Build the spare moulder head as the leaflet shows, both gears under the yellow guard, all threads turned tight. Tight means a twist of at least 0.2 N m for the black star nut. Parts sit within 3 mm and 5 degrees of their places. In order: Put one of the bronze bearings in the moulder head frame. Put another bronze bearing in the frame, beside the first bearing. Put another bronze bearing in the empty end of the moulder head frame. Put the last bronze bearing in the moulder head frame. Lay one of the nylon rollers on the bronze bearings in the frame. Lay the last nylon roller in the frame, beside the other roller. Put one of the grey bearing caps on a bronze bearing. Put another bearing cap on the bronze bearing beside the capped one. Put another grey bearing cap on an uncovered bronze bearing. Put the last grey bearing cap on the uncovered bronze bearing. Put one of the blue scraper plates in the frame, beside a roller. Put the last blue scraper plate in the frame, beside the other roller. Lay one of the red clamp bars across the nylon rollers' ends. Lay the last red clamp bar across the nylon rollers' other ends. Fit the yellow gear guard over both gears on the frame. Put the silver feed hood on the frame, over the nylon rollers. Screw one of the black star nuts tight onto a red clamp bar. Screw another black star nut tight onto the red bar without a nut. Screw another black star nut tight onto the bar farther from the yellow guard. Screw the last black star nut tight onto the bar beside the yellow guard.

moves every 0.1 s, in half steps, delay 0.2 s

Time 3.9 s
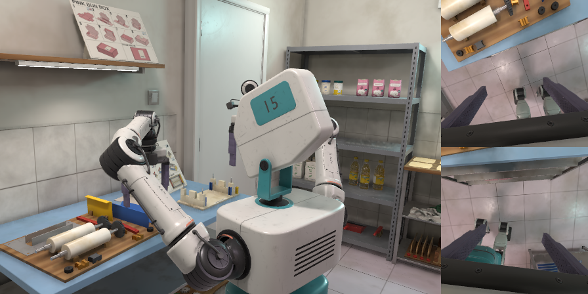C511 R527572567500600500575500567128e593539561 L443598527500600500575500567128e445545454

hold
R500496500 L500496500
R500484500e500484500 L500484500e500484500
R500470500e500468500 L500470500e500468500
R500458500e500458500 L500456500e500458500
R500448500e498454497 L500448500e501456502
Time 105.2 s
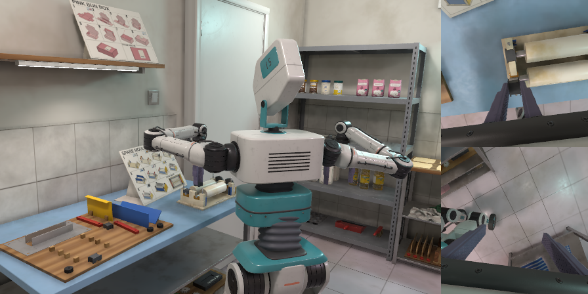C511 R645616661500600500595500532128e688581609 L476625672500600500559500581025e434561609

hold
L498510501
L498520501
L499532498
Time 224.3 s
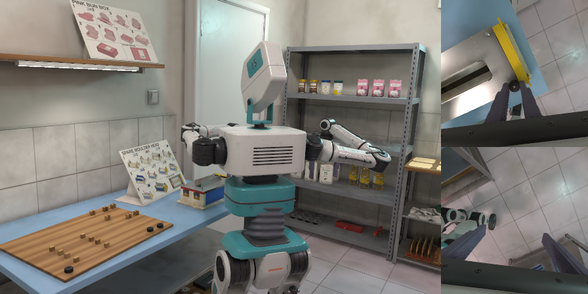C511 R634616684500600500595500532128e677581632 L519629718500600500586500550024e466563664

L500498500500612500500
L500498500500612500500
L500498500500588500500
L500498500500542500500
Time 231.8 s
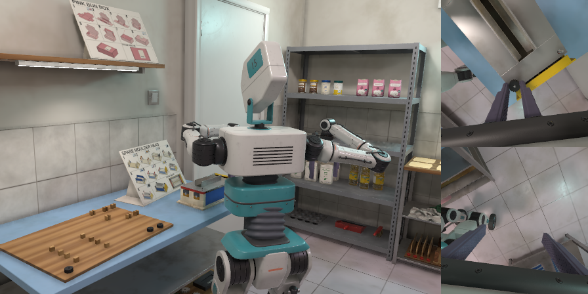C511 R634616684500600500595500532128e677581632 L519630718500600500468500595024e467561664

L498498501501612502500
L498498501500612500500
L497498502500614500500
L497498502501614502500
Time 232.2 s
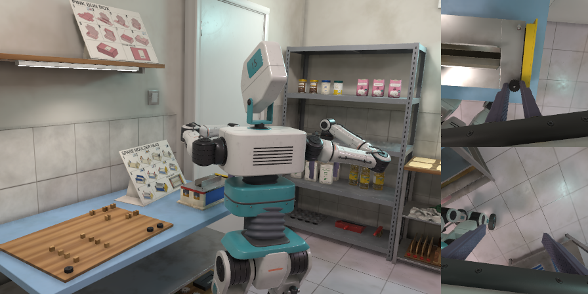C511 R634616684500600500595500532128e677581632 L519630718500600500549500587024e466562664

L498498501503590500500
L498498501502546499500
L498498501500514500500
hold
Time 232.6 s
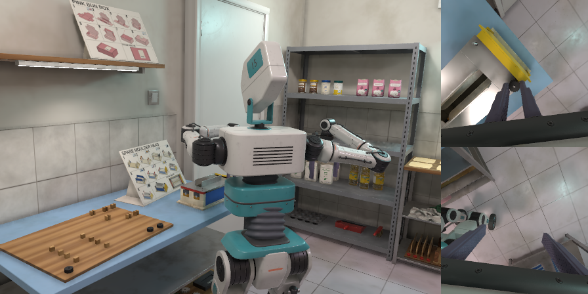C511 R634616684500600500595500532128e677581632 L519630718500600500597500526024e466563664

hold
L498498501501548502500
L498498501500586500500
L500498500500568500500
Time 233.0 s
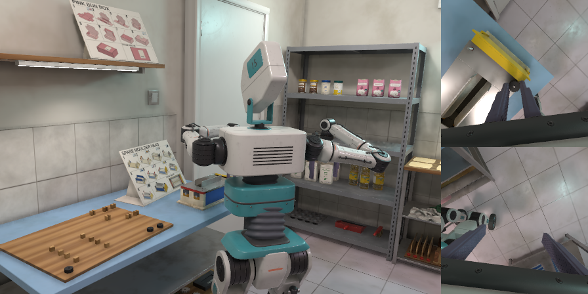C511 R634616684500600500595500532128e677581632 L519630718500600500597500524024e466563664

hold
hold
hold
L499500498500548500500
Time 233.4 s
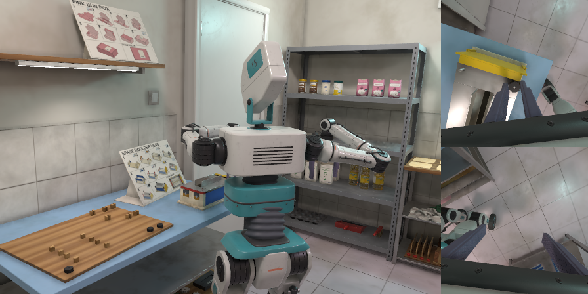C511 R634616684500600500595500532128e677581632 L519630718500600500599500483026e466563664

L499500498500588500500
L498500501500566500500
hold
hold
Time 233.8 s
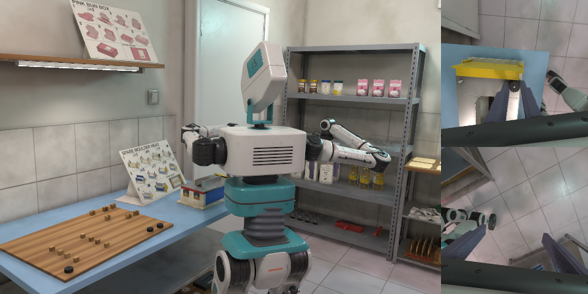C511 R634616684500600500595500532128e677581632 L519630718500600500588500453025e466564664

hold
L498500501501502502511
hold
hold
L500500500500502500500
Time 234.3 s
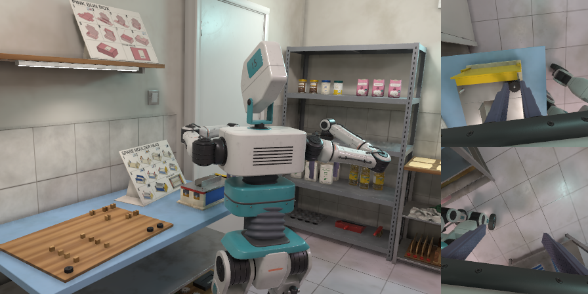C511 R634616684500600500595500532128e677581632 L519630718500600500583500445024e466564664

L500488497
L496468495500498500500
L485454487500490500500
L469454473500480500500
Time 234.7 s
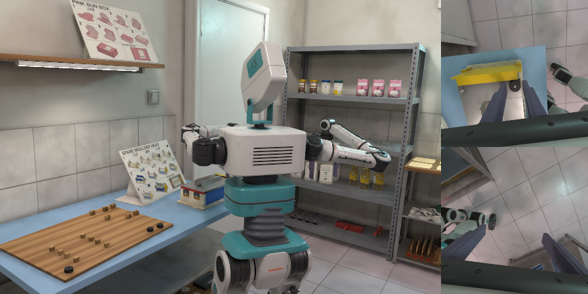C511 R634616684500600500595500532128e677581632 L518629718500600500583500444035e466563664

L452466456500468500500
L437486440500456500500
L428500429499450498500
L426504423497446500500
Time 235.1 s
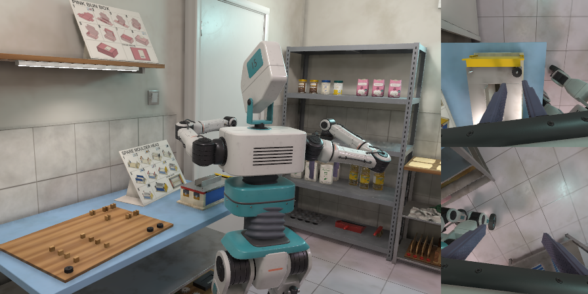C511 R634616684500600500595500532128e677581632 L510620710500600501592500460035e453558658

L426506420497442500500e417496440
L426506420497442500500e416496430
L425506419497442500500e423500426
L425506419497440500500e428504419
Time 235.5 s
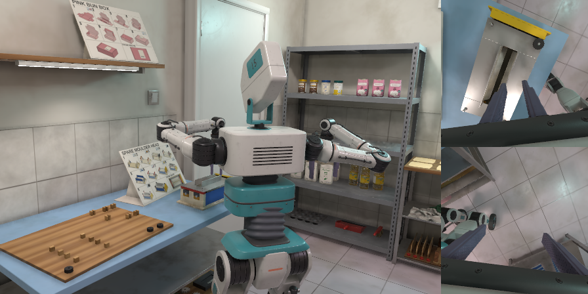C511 R634616684500600500595500532128e677581632 L496620696500600501600500495035e438558649

L426508420497438500500e434506414
L427508425498440501500e443504413
L428516429498440501500
L432532434497442500500
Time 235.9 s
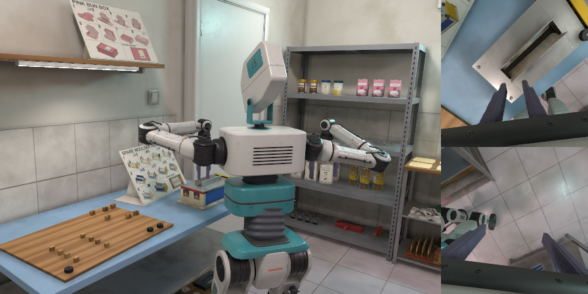C511 R634616684500600500595500532128e677581632 L480621679501600501592499539035e422559631

L431544437497440500500
L427548438498438501500
L425548439498436501500
L424548440500434500500
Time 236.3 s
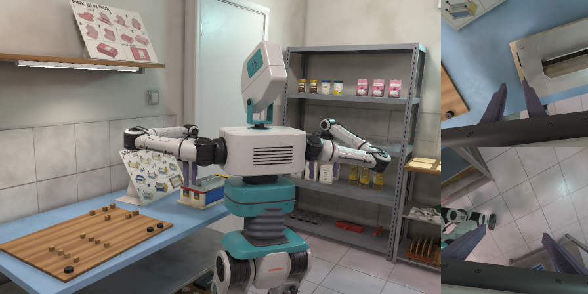C511 R634616684500600500595500532128e677581632 L463629663500600500561499579035e411564605

L425546444500432500500
L428544449498434501500
L440538458498440501500
L454528467500452500500
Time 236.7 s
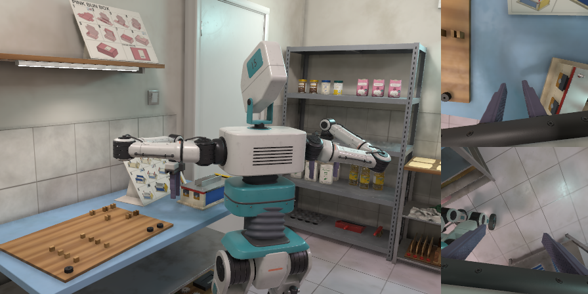C511 R634616684500600500595500532128e677581632 L449638651500600501522499598035e409567587

L471518479500470500500
L487508490498486501500
hold
hold
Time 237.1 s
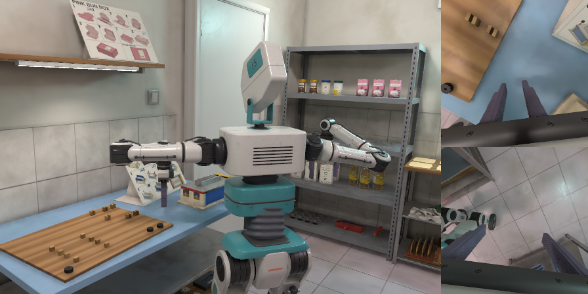C511 R634616684500600500595500532128e677581632 L438644644500600500486500599035e410568574

hold
B496500504
B483500517
B468499532
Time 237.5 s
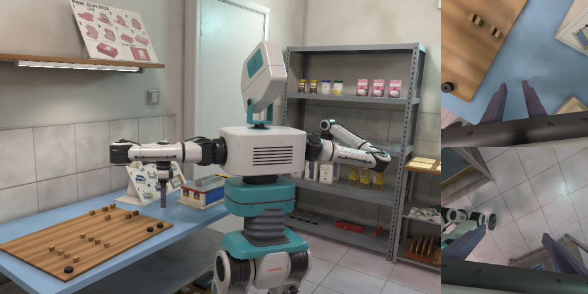C511 R634616684500600500595500532128e677581632 L438645644500600500484500599035e410569574

R501498494 L500498493 B456498544
R500498497 B452498547
B457499542
B470499530
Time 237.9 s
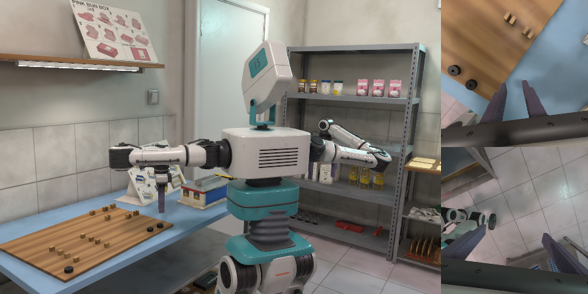C511 R630616680500600500592500540128e678581632 L439645623500600500476500597035e417569552

hold
R500502503 L500500507
hold
R500500500
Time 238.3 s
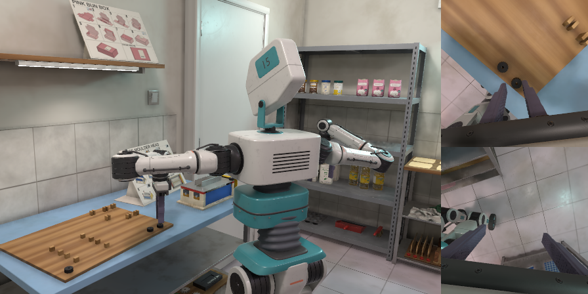C511 R627615674500600500587500549128e679581632 L442644599500600500467500594035e427569527

hold
hold
hold
hold
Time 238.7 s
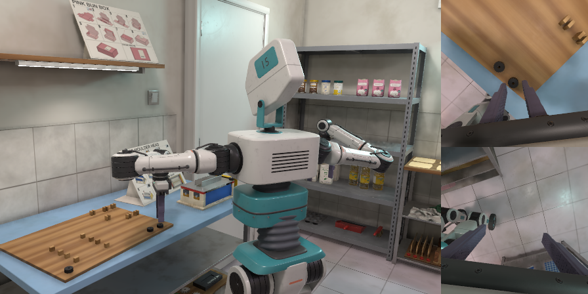C511 R627616675500600500588500548128e679581632 L442644601500600500467500595035e426569529

hold
L500510497500490500500
L499520496500480500500
L499526496500482500500
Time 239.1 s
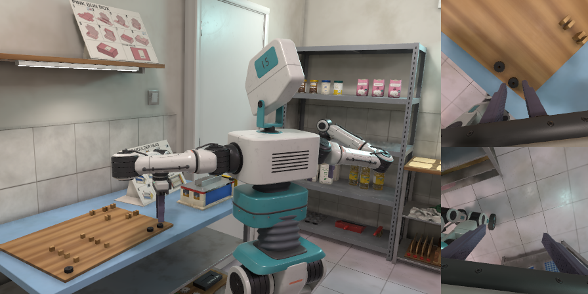C511 R627616675500600500588500548128e679581632 L442644601500600500467500594035e426569529

L499528496500490500500
L502518499
L500506500500498500500
hold
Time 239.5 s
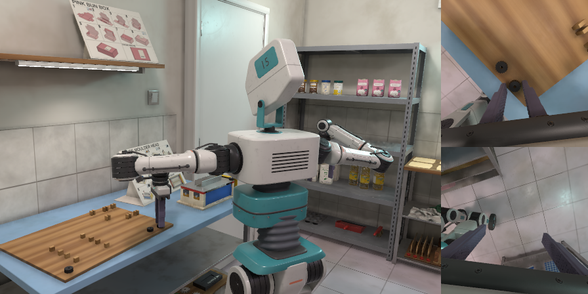C511 R627616675500600500588500548128e679581632 L442650600500600500457500590035e426569528

hold
L500500500500500500465
L498500501
hold
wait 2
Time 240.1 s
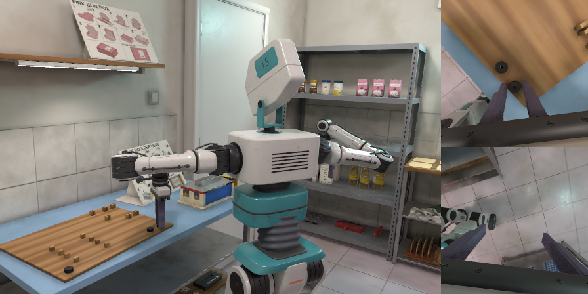C511 R627616675500600500588500548128e679581632 L441650601500600500456500590035e426569529

hold
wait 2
L505474506500490500500
L508452514500476500500
L514454525500458500500
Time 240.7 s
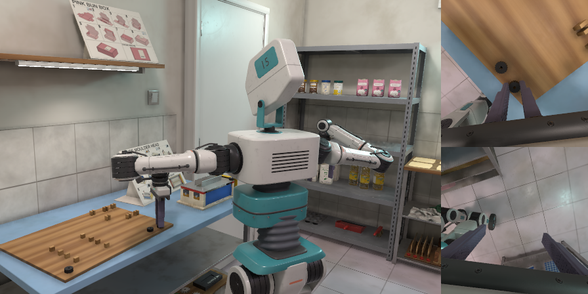C511 R627616675500600500588500548128e679581632 L442650601500600499455501589024e426569529

L520466535500442500500
L523478540500434500500
L526484543500430500500
L528486544500430500500
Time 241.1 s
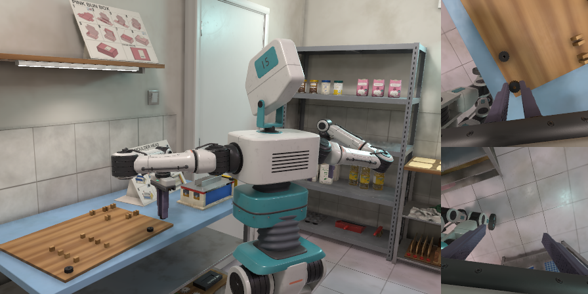C511 R627616675500600500588500548128e679581632 L444641606500600500432500573024e424569534

L530486545500430500500e488492557
L530486545503430500500e494492558
L529484548503430500500e495494559
L531484550502430499500e499496561
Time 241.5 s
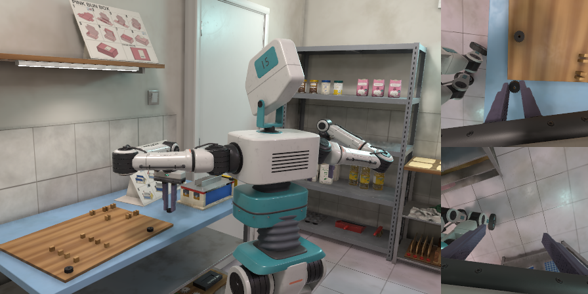C511 R627616675500600500588500548128e679581632 L450638615500600499404500529024e422568546

L532484551500430500500e501494567
L533484550500430500500e505494569
L532484551500430500500e508490567
L530484552502430499500
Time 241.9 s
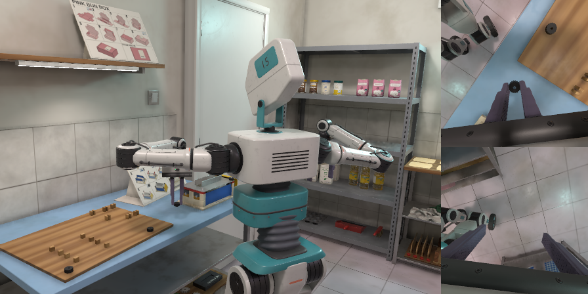C511 R627616675500600500588500548128e679581632 L457635626500600500403500477024e421567560

L531484554502428499500
L534482554502428499500
L534482554500430500500
L533482556500430500500
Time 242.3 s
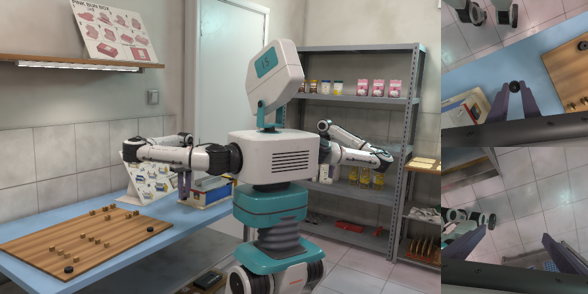C511 R627616675500600500588500548128e679581632 L464631637500600500428500431024e423565574

L533482556501430502500
L534482557501430502500
L535482556502430499500e532484558
L537484555502430499500e534480554
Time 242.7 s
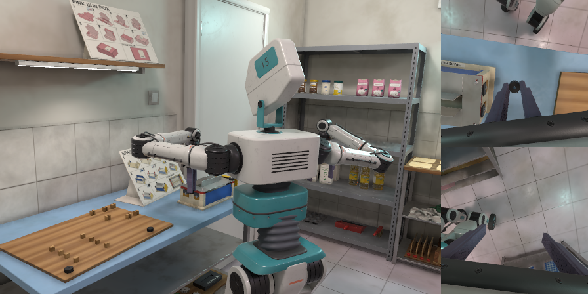C511 R627616675500600500588500548128e679581632 L472627651500600500479500402024e430563591

L537486555502430499500
L537494552500432500500
L536500550500434500500
L530504542501446502500
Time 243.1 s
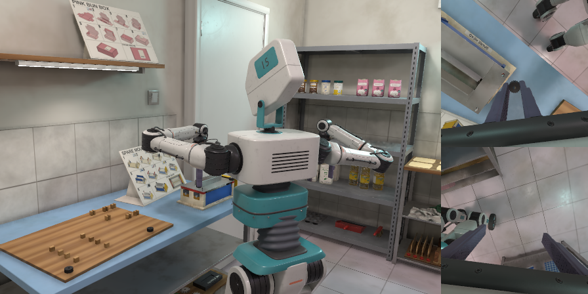C511 R627616675500600500588500548128e679581632 L479624662500600500524500403024e436560600

L523506530503460500500
L512504516502478499500
hold
hold
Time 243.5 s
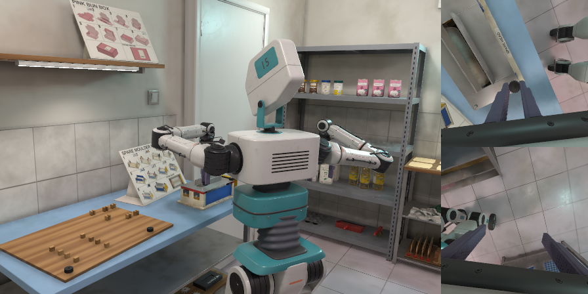C511 R627616675500600500588500548128e679581632 L486624671500600500561500421024e443559609

L500498500500500500500
L498500497
L486500485
L475504477
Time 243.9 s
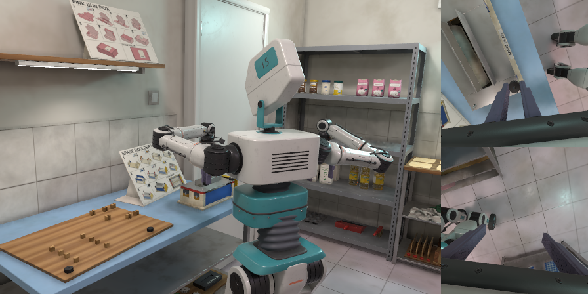C511 R627616675500600500588500548128e679581632 L486624671500600500564500423024e443559609

L480512480
L491522492
L499524498
L500524500
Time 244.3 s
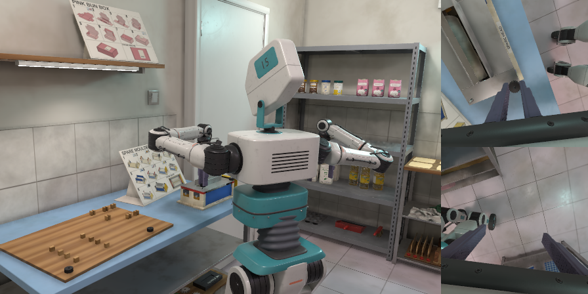C511 R627616675500600500588500548128e679581632 L482626667500600500563500423024e440560606

L500516500
hold
hold
L502504499500546500500
L502504499500592500500
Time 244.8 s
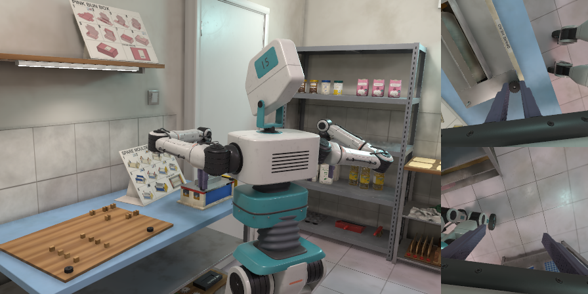C511 R627616675500600500588500548128e679581632 L482629668500600500563500423024e440562606

L502504499500610500500
L500504500500612500500
L500504500500614500500
L500504500500614500500
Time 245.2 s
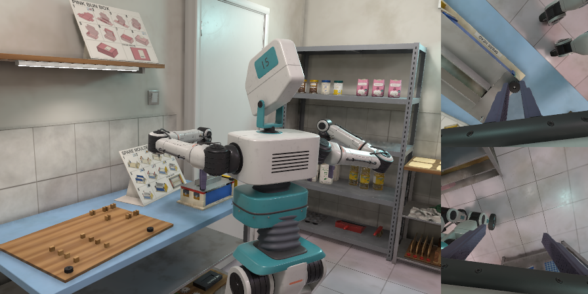C511 R627616675500600500588500548128e679581632 L482629668500600500515500401024e440563606

L500504500500612500500
L500504500500612500500
L500504500500614500500
L501504502500614500500e501498502
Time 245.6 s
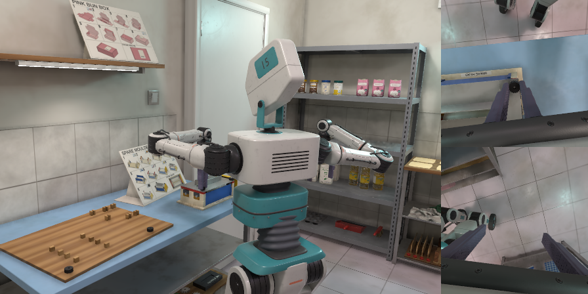C511 R627616675500600500588500548128e679581632 L482629667500600500437500422024e439564606

L501504502500612500500
L501504502500612500500
L501504502500614500500
L501504502500614500500
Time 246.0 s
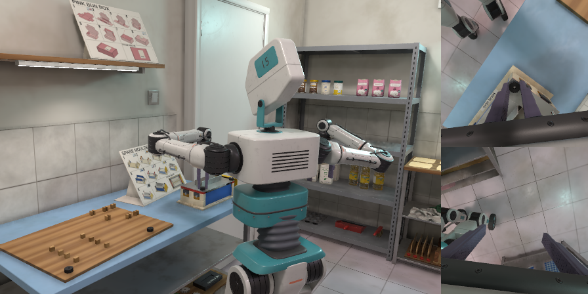C511 R627616675500600500588500548128e679581631 L482630667500600500400500494024e439564606

L503504500500612500500
L503504500502612499500
L503504500502614499500
L503502500500614500500
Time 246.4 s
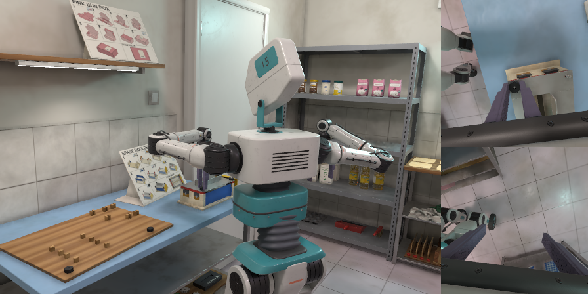C511 R627616675500600500588500548128e679581631 L482630667500600500429500570024e440565606

L503502500500614500500
L503502500500614500500
L503502500500614500500
L503502500500612500500
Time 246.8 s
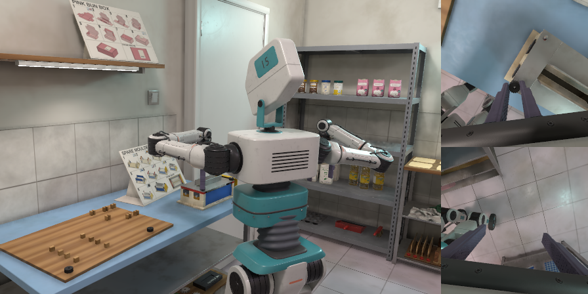C511 R627616675500600500588500548128e679581631 L482630668500600500515500599024e439565606

L504502499500612500500
L503502498500614500500
L503502498500614500500
L502502499498614501500
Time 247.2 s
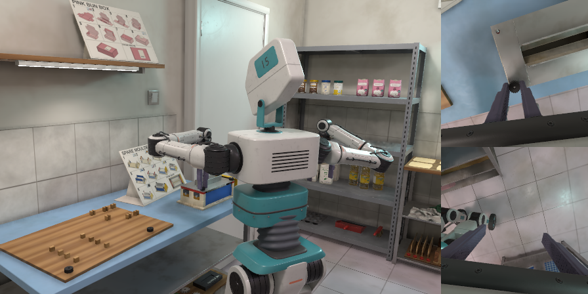C511 R627616675500600500588500548128e679581631 L482630668500600500577500564024e439566606

L502502499498614501500e502498503
L502502499500606500500
L502502499500566500500
hold
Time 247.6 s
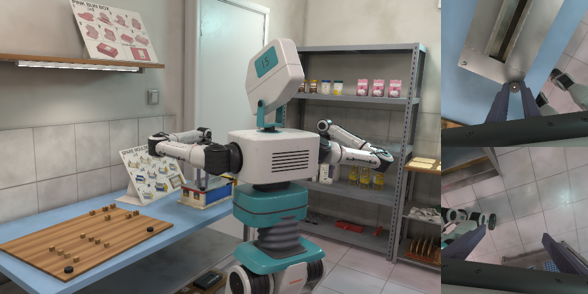C511 R627616675500600500588500548128e679581631 L482630668500600500599500485024e440566606

hold
hold
L502502499500500500510
L502502499500500500508
hold
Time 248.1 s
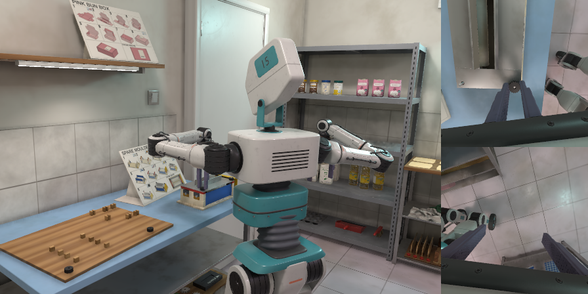C511 R627616675500600500588500548128e679580631 L482630668500600500590500457024e439566606

hold
L500500500
hold
L500500500500474500500
L500500500500430500500
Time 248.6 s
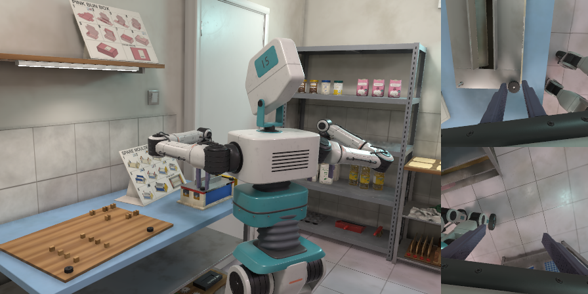C511 R627616675500600500588500548128e679580631 L482630667500600500590500457034e439566606

L500500500500400500500
Re502500499 L500500500500390500500e501492502
L500500500499388498500
L500498500500388500500
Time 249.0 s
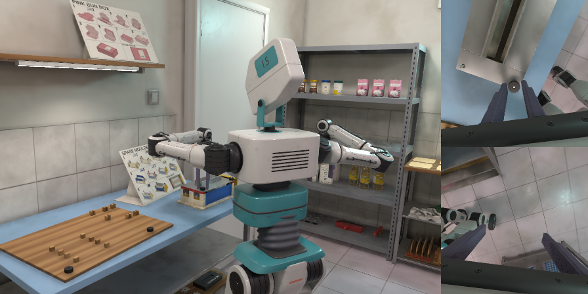C511 R627616675500600500588500548128e679580631 L482630667500600500600500510032e439566606

L498500501500388500500
L500500500500388500500
L500500500500388500500
L500500500500390500500
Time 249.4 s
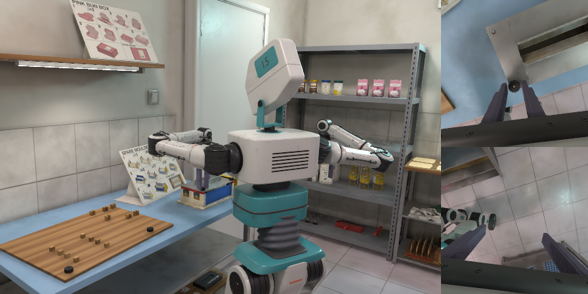C511 R627616675500600500588500548128e679580631 L482630667500600500567500574032e440565606

L500500500500390500500
L500500500500388500500
L500500500500388500500e500494500
Re498506504 L500500500500388500500
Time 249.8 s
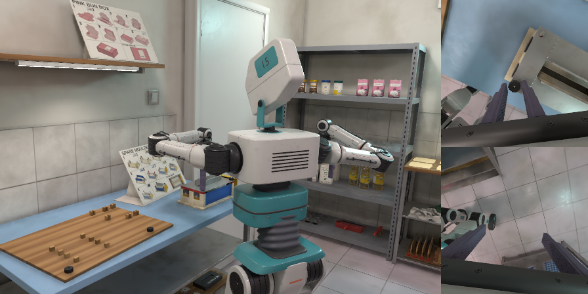C511 R627616675500600500588500548128e679580631 L482630667500600500491500600032e440565606

L500500500500388500500
L500500500500388500500
L500498500502388499500e499490498
L500500500500388500500
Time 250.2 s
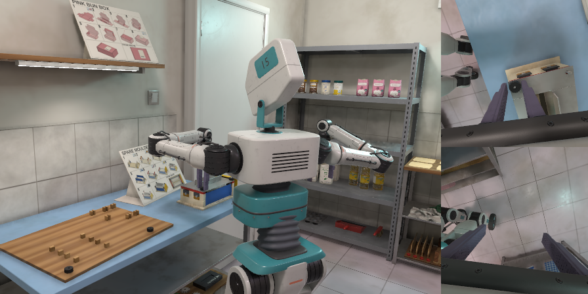C511 R627616675500600500588500548128e679581632 L482630668500600500414500551032e440565606

L500500500500390500500
L500502500500390500500
L500500500500388500500
L500500500500388500500
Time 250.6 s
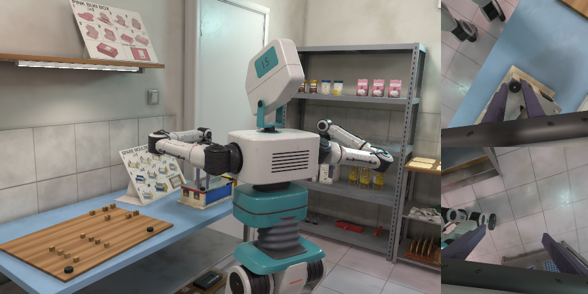C511 R627616675500600500588500548128e679581632 L482630667500600500402500481032e440564606

L500500500500388500500
L500500500500388500500
L500500500500388500500
L500500500498390501500
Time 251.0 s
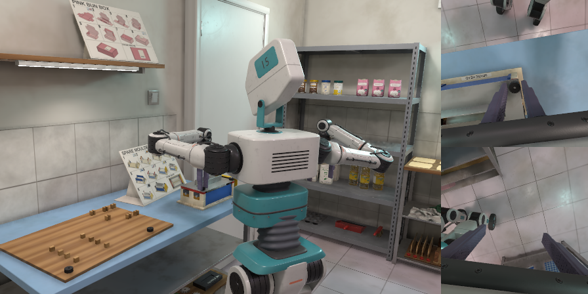C511 R627616675500600500588500548128e679581632 L482630667500600500449500414032e439564606

L500500500498390501500
L500500500500388500500e500492500
L500500500500412500500
L500500500500458500500
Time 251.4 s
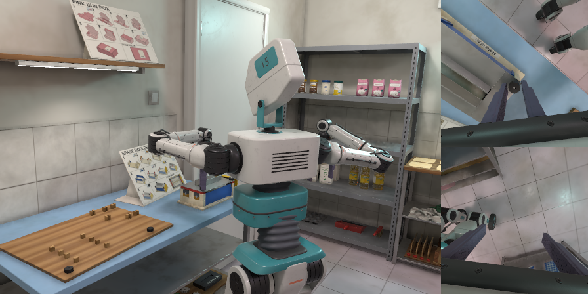C511 R627616675500600500588500548128e679581632 L482630667500600500529500404032e440563606

hold
hold
L499500498500500500500
hold
